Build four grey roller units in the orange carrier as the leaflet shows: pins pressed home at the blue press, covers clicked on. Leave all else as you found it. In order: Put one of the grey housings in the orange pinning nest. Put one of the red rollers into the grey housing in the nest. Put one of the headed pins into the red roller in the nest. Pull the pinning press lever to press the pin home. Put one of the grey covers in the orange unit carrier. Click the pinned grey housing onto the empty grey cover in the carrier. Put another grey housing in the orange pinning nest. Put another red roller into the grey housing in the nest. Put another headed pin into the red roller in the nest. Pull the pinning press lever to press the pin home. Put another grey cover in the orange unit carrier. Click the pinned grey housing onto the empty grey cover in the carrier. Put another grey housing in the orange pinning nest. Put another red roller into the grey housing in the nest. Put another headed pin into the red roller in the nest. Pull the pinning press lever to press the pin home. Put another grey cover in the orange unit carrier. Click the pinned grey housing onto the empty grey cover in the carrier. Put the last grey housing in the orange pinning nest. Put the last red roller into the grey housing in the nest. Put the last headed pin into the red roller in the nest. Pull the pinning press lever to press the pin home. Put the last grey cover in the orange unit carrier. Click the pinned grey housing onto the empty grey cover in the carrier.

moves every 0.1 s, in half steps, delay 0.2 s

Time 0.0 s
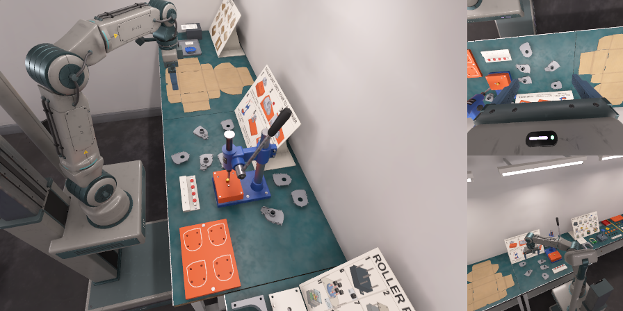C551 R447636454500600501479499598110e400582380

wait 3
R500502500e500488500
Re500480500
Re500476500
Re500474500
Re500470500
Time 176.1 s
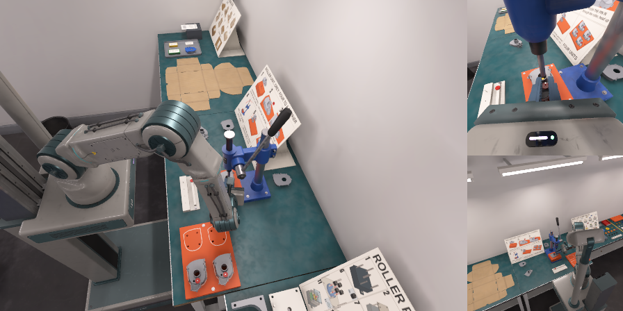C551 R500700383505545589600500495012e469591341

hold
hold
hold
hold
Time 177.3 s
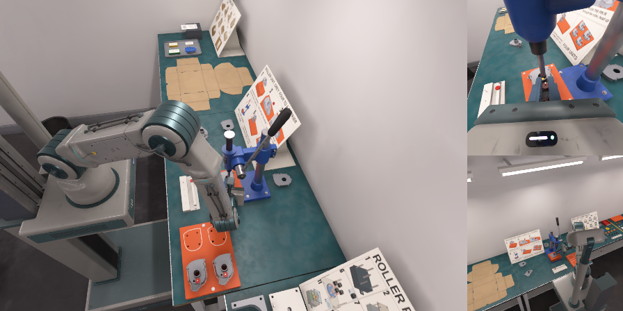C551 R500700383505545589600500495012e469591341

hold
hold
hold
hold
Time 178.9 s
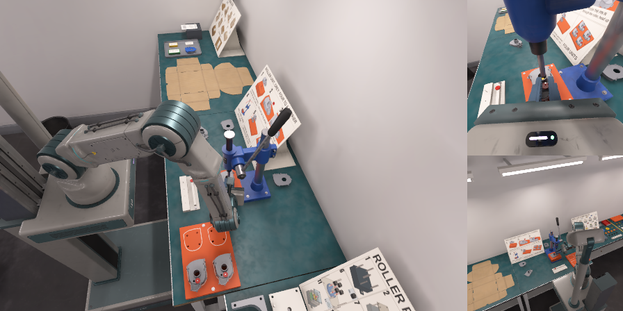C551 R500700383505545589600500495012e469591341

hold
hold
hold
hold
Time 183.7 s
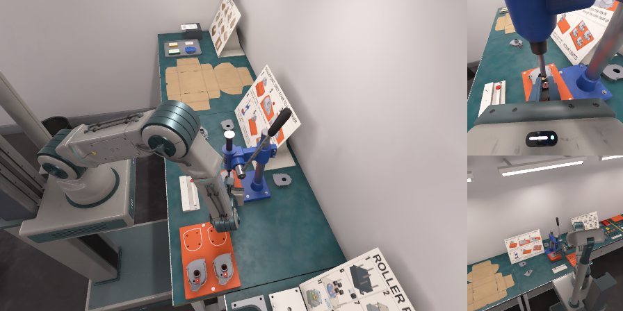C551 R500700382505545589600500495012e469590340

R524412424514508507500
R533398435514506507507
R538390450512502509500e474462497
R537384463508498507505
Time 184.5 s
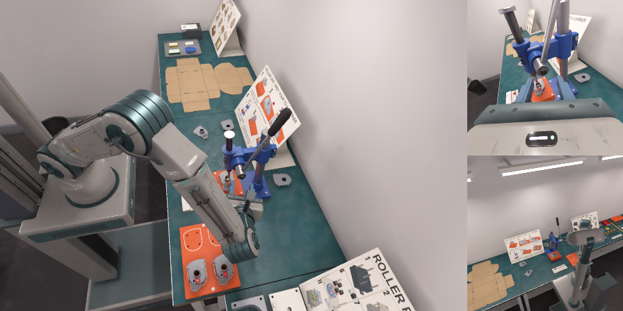C551 R511661355505534594599510491047e457577332

R549384499501494509500
R551388512500496511500
R552400538501500515500
R551418564500504517500
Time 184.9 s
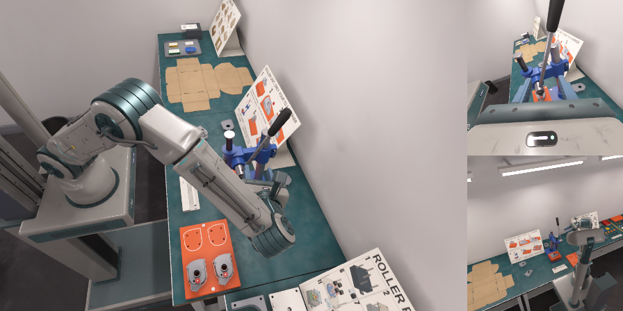C551 R520636352497534594599516497054e454573334

R540442583499506515500
R523462587499504508492
R509482574500502504500
R501498554499502502486
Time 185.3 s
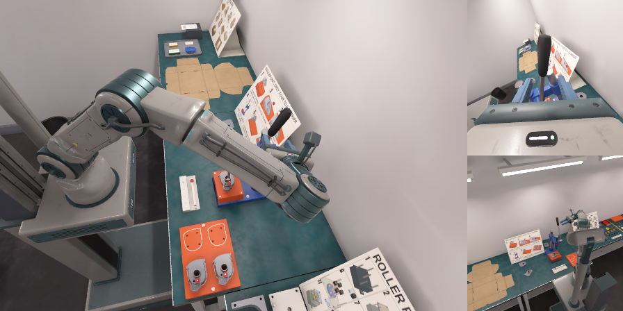C551 R529619362494534594596526496054e455572340

R498504527
R499502508501500498480
hold
hold
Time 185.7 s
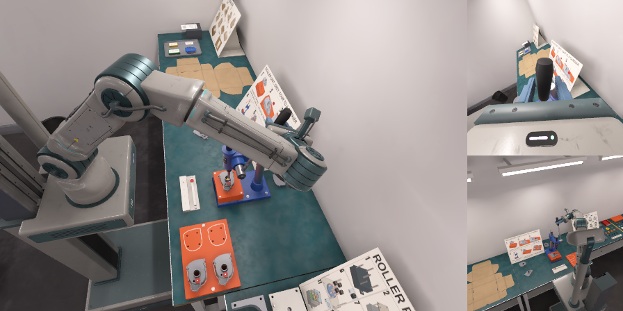C551 R531616376495535594595529495040e454569345

hold
hold
R503502499501500498490
hold
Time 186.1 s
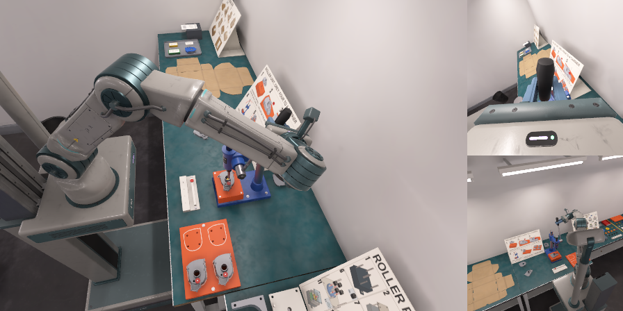C551 R531616376494534594595530495027e454569345

hold
R487494495500500487500
R467486490502500477500
R435478485505500463500
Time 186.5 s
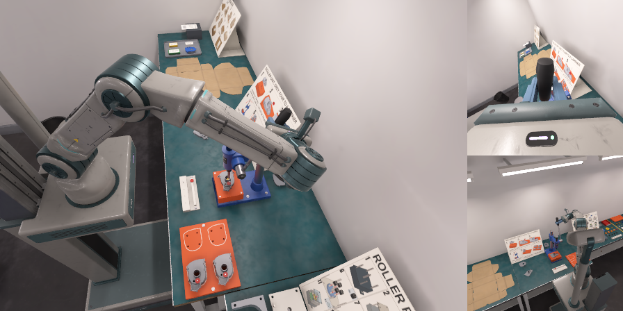C551 R530616376494534594595531495027e454569345

R410476479508500454500
R386484473510500444500
R372498472510498438500
R368516470511498436500
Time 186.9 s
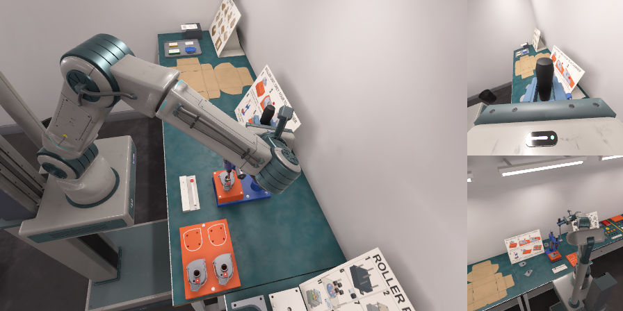C551 R521612374501531595599514495026e442558345

R370534471512498438500
R377550474511498440500
R388564475511498442500
R403572479511498447500e522520463
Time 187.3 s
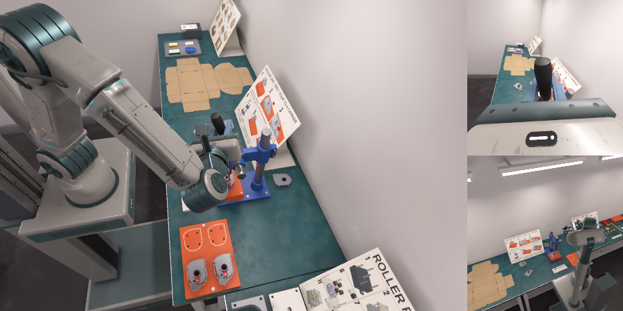C551 R491614368514517597593464493025e423549344

R417576482510498450500
R433576486508498456500
R445574488507498464500
R457568490506498472500
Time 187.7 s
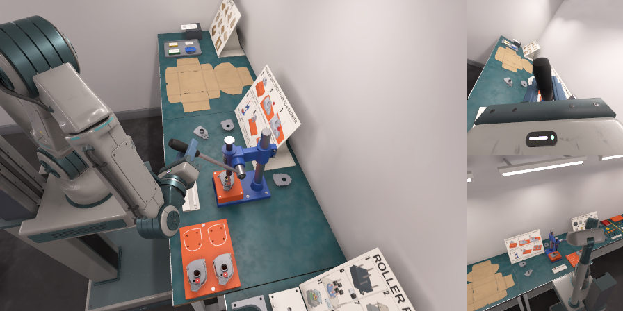C551 R471628363518502598570429488025e426552336

R464566493504498478500
R472560494504498482500
R476556495503498486500
R482546498501498492500
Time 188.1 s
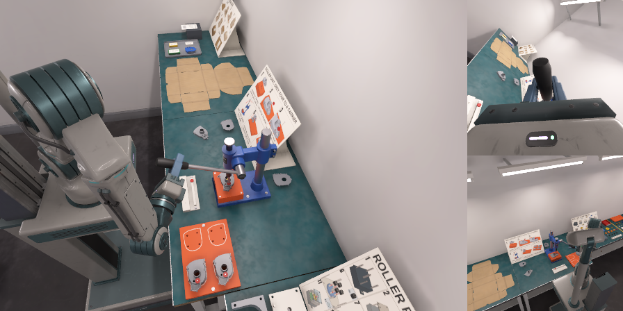C551 R463639362517492598550415484026e435562324

R486538497500500496500
R490530498500500500500
R492524499499500504500
hold
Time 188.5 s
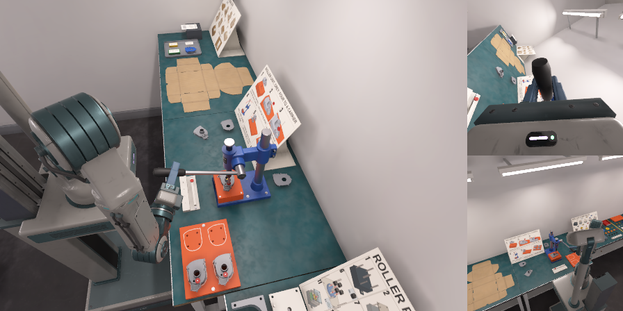C551 R459648361515486598536409482026e441570317

hold
hold
R498504499495498513500
R504484501494498523500
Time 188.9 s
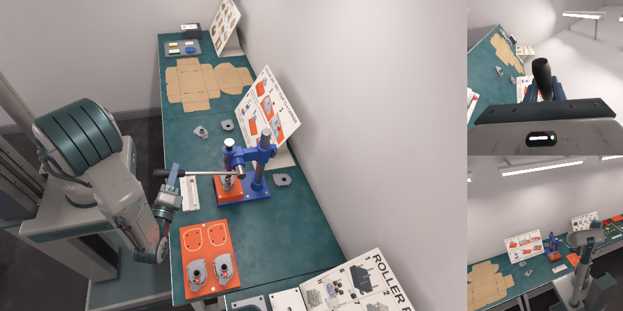C551 R459649361515485598535408481026e441571316

R518454504491500535500
R532428505491498548500
R552412511488498555500
R570406513489498560500
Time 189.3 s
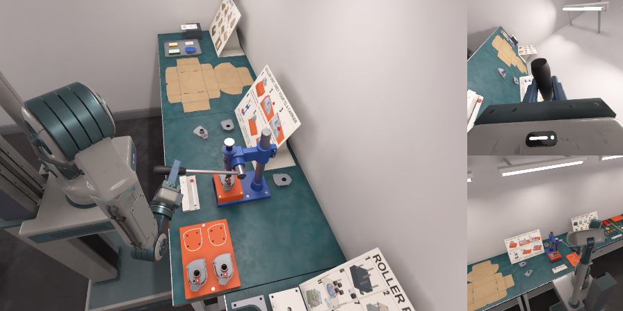C551 R460645361516489598543411483026e437564322

R587410517489500564500
R602418519488500566500
R616434522487502563500
R624448522488502562500
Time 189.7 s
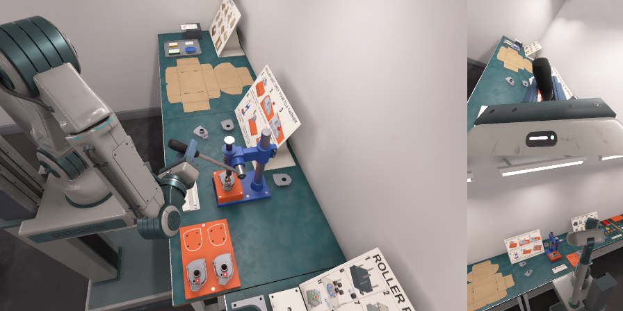C551 R472626364516505599574433491026e424550340

R630468525489502560500
R630482525489504558500
R618500522489504552500
R606510520490504545500
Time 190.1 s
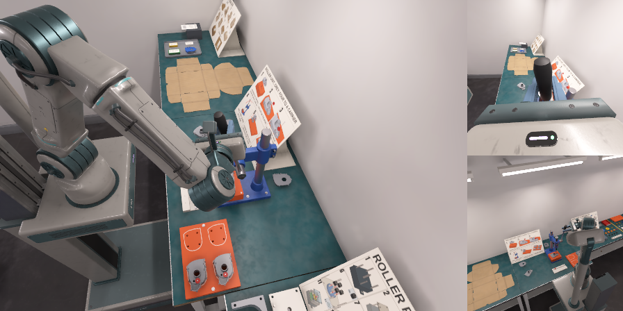C551 R499612370508523597598479497025e429551345

R592518517491504537500
R580522515494504528500
R560520510496502518500
R540514506497502509528
